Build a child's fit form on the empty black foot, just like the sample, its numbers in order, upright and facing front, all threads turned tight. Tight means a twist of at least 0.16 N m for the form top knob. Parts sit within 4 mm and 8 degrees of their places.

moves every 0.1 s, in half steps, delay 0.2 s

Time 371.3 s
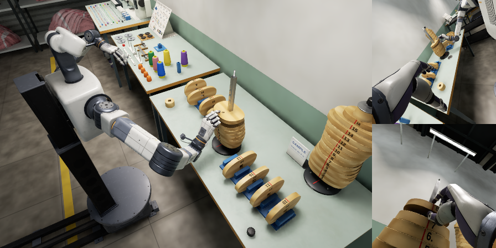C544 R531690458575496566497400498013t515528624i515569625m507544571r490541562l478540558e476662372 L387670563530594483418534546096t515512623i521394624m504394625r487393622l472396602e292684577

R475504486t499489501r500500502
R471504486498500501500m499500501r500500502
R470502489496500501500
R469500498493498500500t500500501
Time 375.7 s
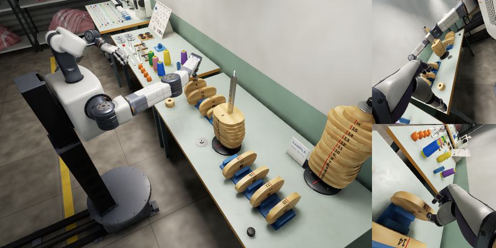C544 R506712584531594516454500589017t515525624i515569625m506544574r490540566l478539559e476658481 L388670563530594483418534546096t515512623i521394624m504394625r487393622l472396602e292684577

R502508499
R502516499
R502526499500498500500
R502532499
R500528500
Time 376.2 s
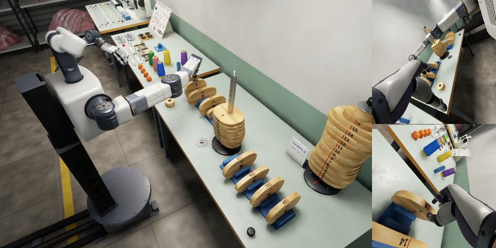C544 R506715584531594516453500589017t515525624i515569625m506544574r490540566l478539559e476660481 L387670563530594483418534546096t515512623i521394624m504394625r487393622l472396602e292684577

R498520501
hold
R500502500
hold
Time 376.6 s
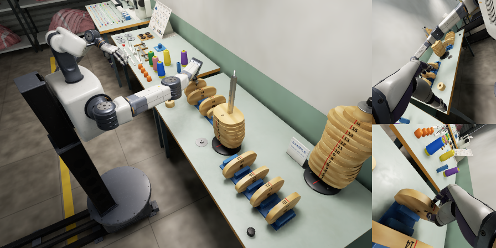C544 R506719584531594516453500588017t515525624i515569625m506544574r490540566l478539559e475662481 L388670563530594483418534546096t515512623i521394624m504394625r487393622l472396602e292684577

hold
Rt500504500i500495500
hold
Rt500504500i500495500
Rt500504500i500495500
Ri500495500
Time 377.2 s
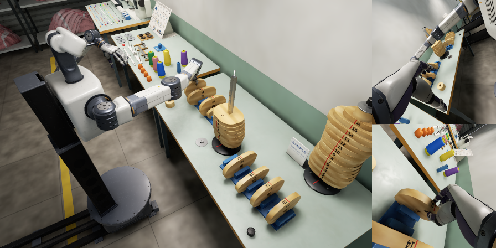C544 R506719584531594516453500588011t515528624i515565625m506544574r490540566l478539559e475662481 L387670563530594483418534546096t515512623i521394624m504394625r487393622l472396602e292684577

Rt500503499i500496499
Rt501511497i502488496m500500498r500500498l501500498
Rt501519494i503481493m500500497r500500497
Rt501521493i503480492r500500497l501500497
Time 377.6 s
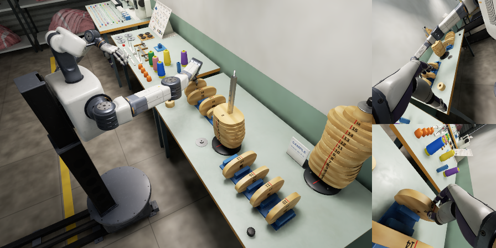C544 R506719584531594516453500588009t515529624i515562626m506544574r490540565l479539559e475662481 L387670563530594483418534546096t515512623i521394624m504394625r487393622l472396602e292684577

Rt502522493i504480492m500500497r500500497
Rm500500497r500500497l500500498
Ri503480492m500500497r500500497l500500498
R500494500i501479492m500500497r500500497l500501498
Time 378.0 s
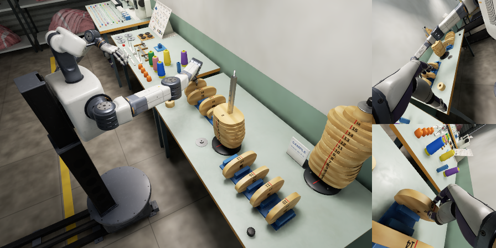C544 R506719584531594516453500588007t516531624i518562625m506544570r490540561l479539556e475662481 L387670563530594483418534546096t515512623i521394624m504394625r487393622l472396602e292684577

R500480500
R500462500m500500497r500501497l500501498
R499448498
R498440497499498498500m500500497l500501498e508460494
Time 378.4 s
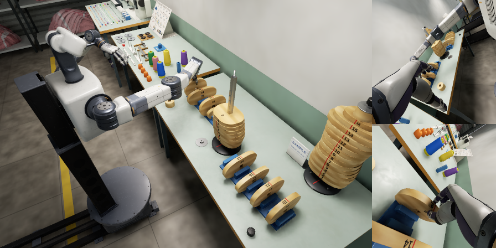C544 R506715584531594516453500588008t516531624i515562625m506544566r490541558l479541553e476660481 L388670563530594483418534546096t515512623i521394624m504394625r487393622l472396602e292684577

R497432492497494495500r499501499e507454493
R493424480492490489500e512444479
R486412463490484485500e521434468
R481400445486478483500t501521493m500501499r500502499e522422452
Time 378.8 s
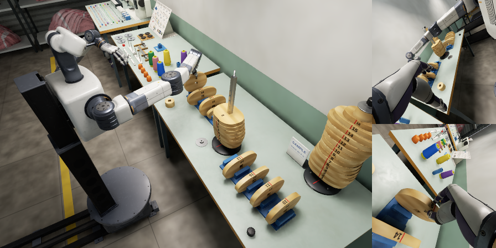C544 R506701582534593515450505586008t516531624i515562625m506544564r490542556l478542551e478651478 L388670563530594483418534546096t515512623i521394624m504394625r487393622l472396602e292684577

R478398427482476481500e521418446
R474400415479474478500e517418438
R474404408478472479500e512424437
R478406403478472479500e508430435
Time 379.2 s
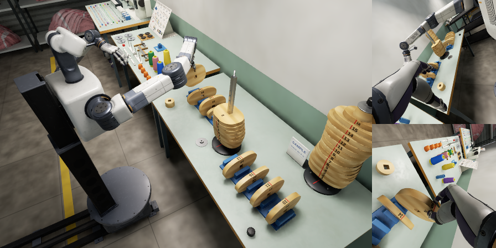C544 R501680567545588511438523575008t516531624i515562625m506545563r490543556l478542551e483633466 L388670563530594483418534546096t515512623i521394624m504394625r487393622l472396602e292684577

R481410401477470477500e503436432
R483412397477470475500e498438432
R486416394479470473500e496444429
R492416393480470472500e494450423
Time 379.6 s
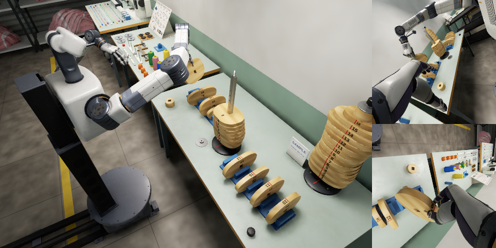C544 R498660546558581508430545555008t516531624i515562625m506545563r490543556l478542551e484619451 L388670563530594483418534546096t515512623i521394624m504394625r487393622l472396602e292684577

R498418391480470472500e492456420
R505420390482470471500e492464417
R511424391485470469500e492472413
R519426393487468468500e491482408
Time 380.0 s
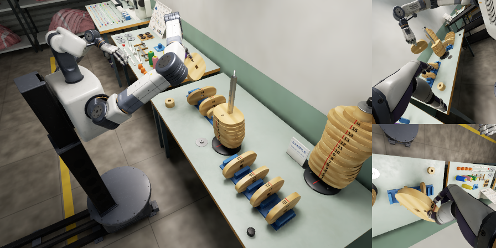C544 R497642522572568513432566532008t516531624i515562625m506545563r490543556l478542551e483610434 L388670563530594483418534546096t515512623i521394624m504394625r487393622l472396602e292684577

R527428390488468467500e490494404
R537430390492470464500e492506400
R543436395494470465500e492520400
R552440397497468465500e492532400
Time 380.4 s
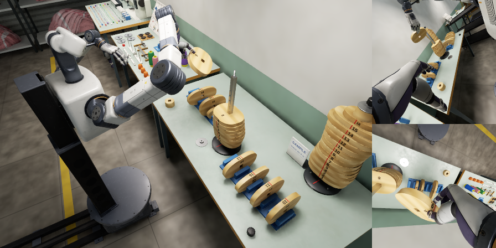C544 R503626500583550527446583512008t516531624i515562625m506545563r490543556l478542551e481608412 L387670563530594483418534546096t515512623i521394624m504394625r487393622l472396602e292684577

R558446399500468466500e492546403
R565456402503470466500e493558407
R570466406506470467500e491568411
R572480412506470467500e488576418
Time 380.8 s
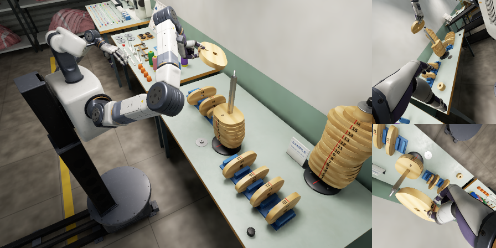C544 R515614478584528547467595502008t516531624i515562625m506545563r490543556l478542551e479618391 L387670563530594483418534546096t515512623i521394624m504394625r487393622l472396602e292684577

R569498421506472467500e485582427
R556518438504474470500t500521493e483580438
R540534457501480474500e483574448
R524540475499486481500e483554463
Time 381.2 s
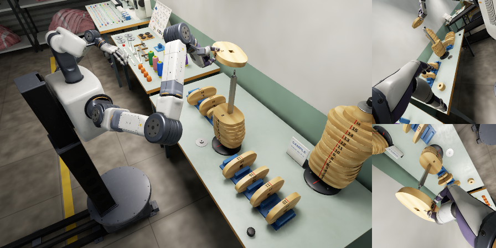C544 R530613462576507565490599501008t516531624i515562625m506545563r490543556l478542551e476635375 L388670563530594483418534546096t515512623i521394624m504394625r487393622l472396602e292684577

R510534490499492488500
R502520499500496493500
R500510500
hold
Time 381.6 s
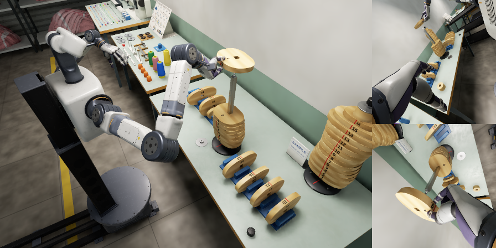C544 R533619459571500571500600500008t516531624i515562625m506545563r490543556l478542551e473644369 L388670563530594483418534546096t515512623i521394624m504394625r487393622l472396602e292684577

hold
R498498501
hold
hold
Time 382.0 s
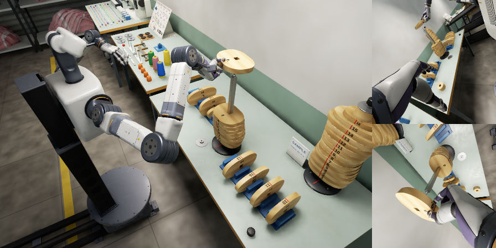C544 R533620459571500571500600500008t516531624i515562625m506545563r490543556l478542551e473644369 L388670563530594483418534546096t515512623i521394624m504394625r487393622l472396602e292684577

hold
hold
hold
R500510500t499521493
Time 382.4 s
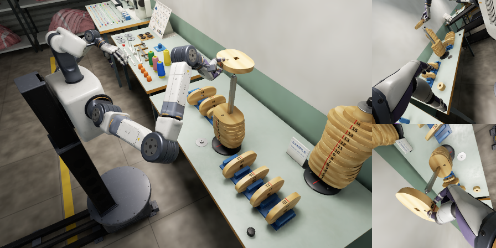C544 R533620459571500571500600500008t516531624i515562625m506545563r490543556l478542551e473644369 L388670563530594483418534546096t515512623i521394624m504394625r487393622l472396602e292684577

R500520503
R500528503500498497500
R501532502
R501534502
